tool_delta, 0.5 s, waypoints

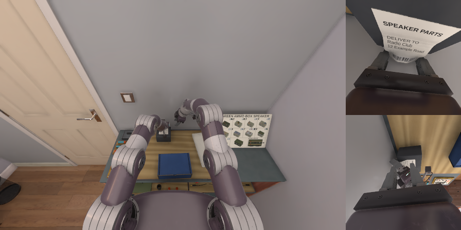R 26 662 596, -34 92 17, 0 18 -98, 36. L -79 767 669, -1 71 71, -100 0 -1, 70. Base. Camera 864, 0 70 71, 100 0 0

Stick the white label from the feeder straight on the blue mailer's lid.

R500500500 L491501484500492500500 B500500500
